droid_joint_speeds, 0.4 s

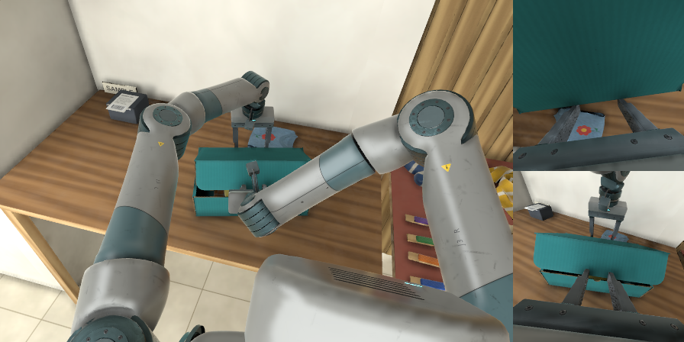R joints 115 -11 -121 112 -133 70 127, 593 186 155, 77 22 -60, 28 -96 0, 44. L joints 96 20 -110 48 99 -72 43, 845 255 85, 17 4 -98, -27 96 0, 89. Torso joints 648. Base. Camera -14 57 840, 70 14 -70, 23 -97 3

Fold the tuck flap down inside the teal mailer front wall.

[-0.12, 0.04, 0.05, -0.07, -0.03, 0.04, -0.12, 0.66, 0.00, 0.00, 0.00, 0.00, 0.00, 0.00, 0.00, 0.30, 0.001, 0.000, 0.000, 0.000]
